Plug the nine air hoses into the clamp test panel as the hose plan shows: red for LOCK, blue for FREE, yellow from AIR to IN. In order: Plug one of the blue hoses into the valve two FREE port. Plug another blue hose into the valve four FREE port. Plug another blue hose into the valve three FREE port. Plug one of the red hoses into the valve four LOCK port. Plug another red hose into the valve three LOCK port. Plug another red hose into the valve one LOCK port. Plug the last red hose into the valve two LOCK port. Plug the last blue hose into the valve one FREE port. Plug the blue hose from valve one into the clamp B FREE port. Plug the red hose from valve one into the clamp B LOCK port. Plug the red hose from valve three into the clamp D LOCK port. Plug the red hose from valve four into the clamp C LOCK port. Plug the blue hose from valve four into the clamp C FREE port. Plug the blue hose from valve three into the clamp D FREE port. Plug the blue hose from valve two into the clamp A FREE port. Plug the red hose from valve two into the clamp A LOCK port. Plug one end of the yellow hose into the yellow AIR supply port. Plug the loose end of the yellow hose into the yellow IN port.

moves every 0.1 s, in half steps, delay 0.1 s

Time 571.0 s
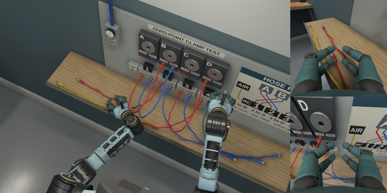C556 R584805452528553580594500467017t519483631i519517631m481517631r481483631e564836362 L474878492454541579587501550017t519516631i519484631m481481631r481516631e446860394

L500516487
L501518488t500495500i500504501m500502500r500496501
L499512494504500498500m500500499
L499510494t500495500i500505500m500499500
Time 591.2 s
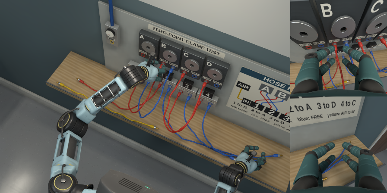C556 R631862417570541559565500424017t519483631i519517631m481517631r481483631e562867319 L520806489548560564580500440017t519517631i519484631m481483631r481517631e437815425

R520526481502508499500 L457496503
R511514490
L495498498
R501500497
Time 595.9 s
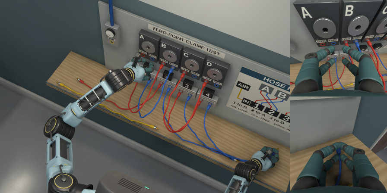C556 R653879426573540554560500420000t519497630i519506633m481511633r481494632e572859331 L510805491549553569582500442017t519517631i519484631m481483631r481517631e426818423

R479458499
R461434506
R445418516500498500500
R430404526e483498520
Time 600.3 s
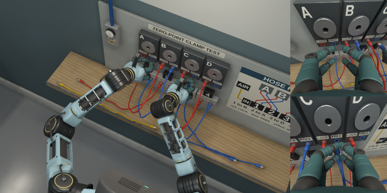C556 R553813474553541575582500442000t519497630i519506633m481511633r481494632e552825370 L510805491549553569582500442017t519517631i519484631m481483631r481517631e426818423

R507498505509522496500
R507498510509520496500
R505500511505512497500
R507498510
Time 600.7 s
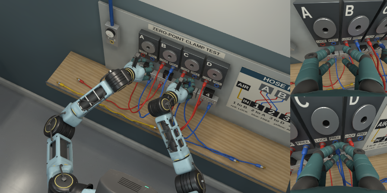C556 R555813475560537571576501436000t519497630i519506633m481511633r481494632e550822371 L510805491549553569582500442017t519517631i519484631m481483631r481517631e426818423

R508498507
R510498506
R507498505
R504498504
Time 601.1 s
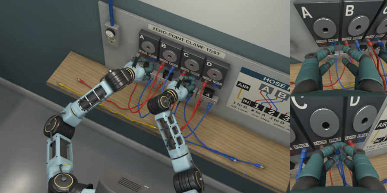C556 R556813477561537570575501434000t519497630i519506633m481511633r481494632e548820371 L510805491549553569582500442017t519517631i519484631m481483631r481517631e426818423

hold
hold
hold
hold
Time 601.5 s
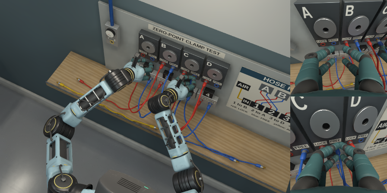C556 R556812477561537570575501434000t519497630i519506633m481511633r481494632e548819372 L509805491549553569582500442017t519517631i519484631m481483631r481517631e427818423

R507502505
R512502512
R516502519
R518502522
R517502521
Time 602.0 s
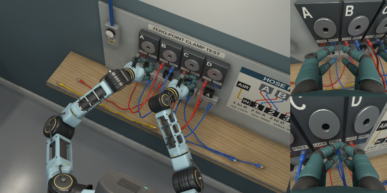C556 R557813479561537570575501434000t519497630i519506633m481511633r481494632e548818372 L509805491549553569582500442017t519517631i519484631m481483631r481517631e427818423

R519506520
R519506520
Rt500529478i500454457m500451458r500544460
R506502504
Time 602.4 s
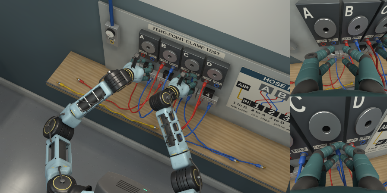C556 R558812480561537570575501434000t519497630i519506633m481511633r481494632e546815373 L509805490549553569582500442017t519517631i519484631m481483631r481517631e427818423

R501500493t500526482i500457463m500454464r500541466
R497500486t500525483i500458466m500456467r500540469
R496500482i500458465m500455466r500540468
R496498484t500526482i500457464m500454465r500541467
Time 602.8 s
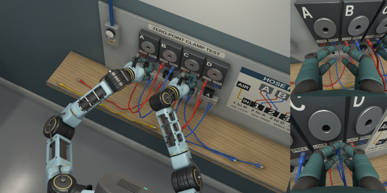C556 R557813480561537570575501434000t519497631i519506633m481511633r481494632e547817372 L510805491549553569582500442017t519517631i519484631m481483631r481517631e427818423

Rt500527481i500456462m500454463r500542465
R497496490t500527480i500456461m500453462r500543464
Rt500528480i500455460m500452461r500543463
Rt500528479i500454458m500452459r500544461
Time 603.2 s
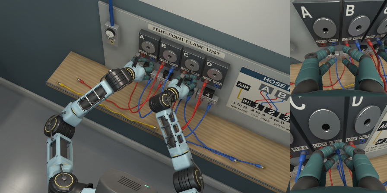C556 R557813479561537570575501434000t519497631i519506633m481511633r481494632e548819372 L510805491549553569582500442017t519517631i519484631m481483631r481517631e426818423

Rt500529478i500454457m500451458r500545460
Ri500453456m500451457r500545459
Rt500530477i500453454m500450455r500546457
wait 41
R499498494t500527480i500455459m500452459r500543462
R500498496t500514490i500471478m500467478r500528480
R501498497t500495499i500498495m500493494r500502496
Rt500487501i500511498m500505497r500490499
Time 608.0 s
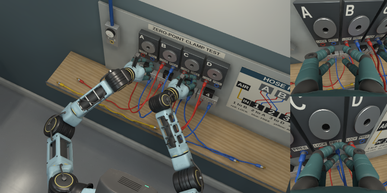C556 R557813479561536570575501434000t519497630i519506633m481511634r481494632e548819372 L510805491549553569582500442017t519517631i519484631m481483631r481517631e426818423

R501496497m500506497r500489499
Rm500507498r500489499
R500492496m500504499r500494500
R501490493m500501500r500499500
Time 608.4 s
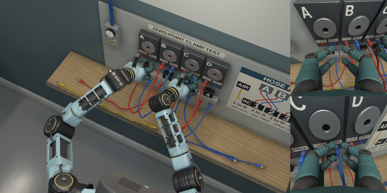C556 R557812479561536570575501434014t519485631i519515631m481516630r481484631e548818372 L510805491549553569582500442017t519517631i519484631m481483631r481517631e426818423

R501480488t500499500r500501501
R501472479500502500500m500499501 L503498496
R508464462502504499500 L513498489
R521462443501506497500 L527498482
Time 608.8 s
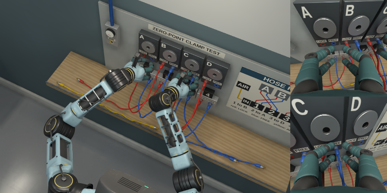C556 R557810478561537570575501434017t519484631i519517631m481517630r481483631e548818372 L510805491549553569582500442017t519517631i519484631m481483631r481517631e426818423

R538464419503510496500e548538485 L554498469
R552470403504514494500 L577498457
R560486396504518496500 L593498449
R566506398501522497500 L597498447
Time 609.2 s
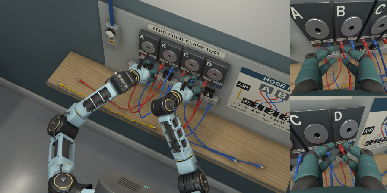C556 R561804467564534568573501431017t519483631i519517631m481516631r481483631e554824370 L516805488549553569582500442017t519517631i519484631m481483631r481517631e431818424

R567532406500528500500 L581498455
R569554414496532502500 L557498467e546492502
R570570421497534504500 L532498480e525494501
R571578422496536504500e511560459 Le512494501
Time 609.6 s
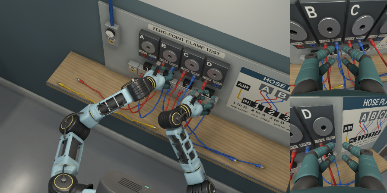C556 R572807452573533560563501423017t519483631i519517631m481516631r481483631e562833364 L530805481549553569582500442017t519517631i519484631m481483631r481517631e442818425

R571582422496536504500e487570455
R572582424496536504500e468572453
R571584422496536504500e463570452
R571584422496536504500e469560451
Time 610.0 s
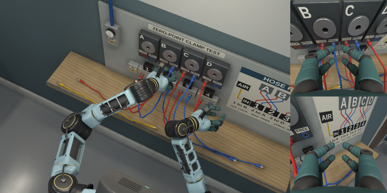C556 R583820440581537545548501412017t519483631i519517631m481516631r481483631e562844357 L532805480549553569582500442017t519517631i519484631m481483631r481517631e443817425

R570588425497534504500e471556450
R567592429497530504500e476552447
R563598433498524501500 L501500497
R557604438498516501500
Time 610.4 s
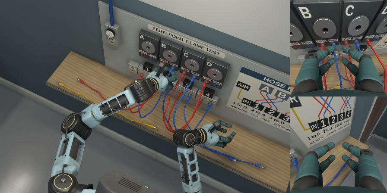C556 R595834428587540529532501405017t519483631i519517631m481516631r481483631e557854348 L532805480549553569582500442017t519517631i519484631m481483631r481517631e443817425

R551610441498510501500
R547612446500506500500
R544608449500504500500
R541602453500504500500e514524435
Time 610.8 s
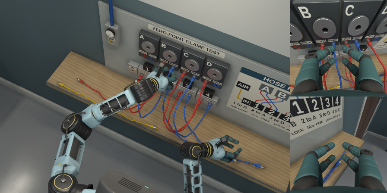C556 R604851418589540523525500403017t519483631i519517631m481516631r481483631e558862336 L532805480549553569582500442017t519517631i519484631m481483631r481517631e443817425

R532580462
R524558472
R512532483
hold
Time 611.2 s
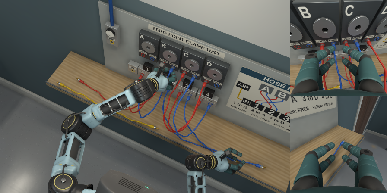C556 R610866412589540521523500403017t519483631i519517631m481516631r481483631e559865327 L532805479549553569582500442017t519517631i519484631m481483631r481517631e443817425

hold
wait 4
R498498501
hold
hold
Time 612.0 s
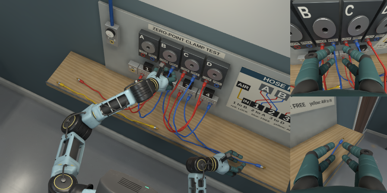C556 R610868411589540521523500403017t519483631i519517631m481516631r481483631e559866325 L532805480549553569582500442017t519517631i519484631m481483631r481517631e443817425

hold
hold
R519510502
R542522508
R570534515
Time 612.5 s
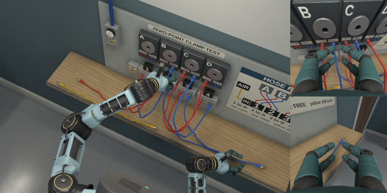C556 R611868411589540521523500403017t519483631i519517631m481516631r481483631e560866326 L532805479549553569582500442017t519517631i519484631m481483631r481517631e443817425

R587538517
R591534517
R584526516
R562524512
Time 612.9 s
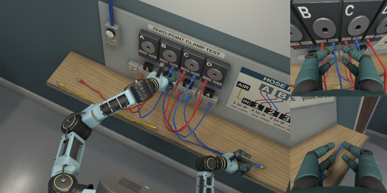C556 R623874414589540520522500403017t519483631i519517631m481516631r481483631e564864328 L532805480549553569582500442017t519517631i519484631m481483631r481517631e443817425

R538524505
R519522502
R506520499
hold
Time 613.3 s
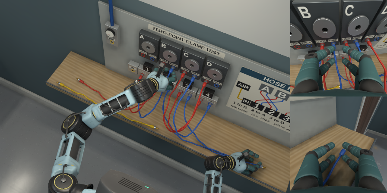C556 R631878416589540521523500403017t519483631i519517631m481516631r481483631e567862330 L532805479549553569582500442017t519517631i519484631m481483631r481517631e443817425

hold
hold
R499502498t500505500i500495500m500495500r500505500
hold
Rt500506500m500495500r500506500
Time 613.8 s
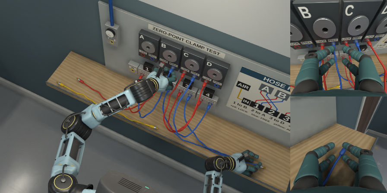C556 R632879416589540521523500403016t519484631i519516631m481516631r481483631e567862330 L532805479549553569582500442017t519517631i519484631m481483631r481517631e443817425

Rt500506500i500495500m500495500r500507499
Rt500506500i500495500m500495500r500507499
Rt500506500i500495500m500495500r500508499
Rt500506500i500495500m500494500r500507499
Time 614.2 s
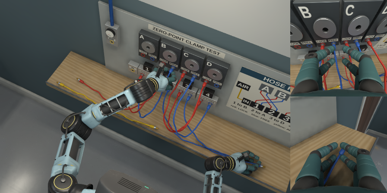C556 R631879417589540521523500403002t519492631i519510631m481511631r481487632e567862330 L532805480549553569582500442017t519517631i519484631m481483631r481517631e443817425

Rt500506500i500495500m500494499r500507499
Ri500494500m500493499r500508499
Rt500505499i500493499m500492499r500509499
Ri500492498m500496498r500504498
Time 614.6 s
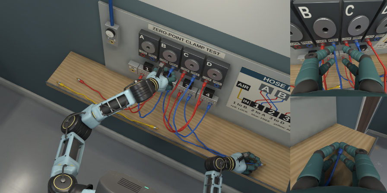C556 R631879416589540521523500403000t519496633i519508632m481509633r481489633e567862330 L532805479549553569582500442017t519517631i519484631m481483631r481517631e443817425

Rt500512494i500484492m500483492r500517492
Rt500523486i500468479m500467479r500533479
Rt500532476i500456462m500455462r500545463
R501498497t500534474i500454457m500453457r500547458
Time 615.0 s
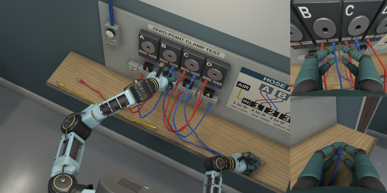C556 R631879416589540521523500403000t519497632i519507633m481509633r481490633e567862330 L532805479549553569582500442017t519517631i519484631m481483631r481517631e443817425

R498492496t500533474
R493476499500496500500r500547458e507498496
R484456504500490500500e510500493
R470432512500480500500e512500492
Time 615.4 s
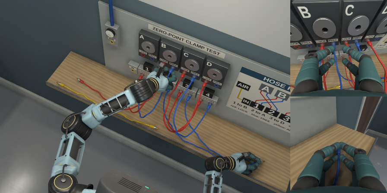C556 R631878416589540521523500403000t519498631i519507633m481508633r481491632e567862329 L532805480549553569582500442017t519517631i519484631m481483631r481517631e443817425

R459412525500470500500e510500493
R451396536501462497500e513496498
R443390542501460497500e514492506
R438392546501462497500
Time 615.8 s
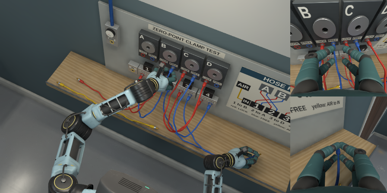C556 R626866420585541534537500407000t519498631i519507633m481508633r481491632e569862328 L532805479549553569582500442017t519517631i519484631m481483631r481517631e443817425

R433394549502466499500
R428400553502472499500
R423400556502476499500
R421404557500480500500e491466567
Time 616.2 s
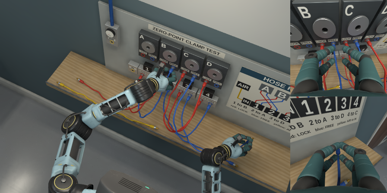C556 R615849428577540550554500416000t519498631i519507633m481508633r481491632e569860332 L532805479549553569582500442017t519517631i519484631m481483631r481517631e443817425

R418404556500480500500
R418406556500480500500
R418406556500480500500
R417410557500480500500
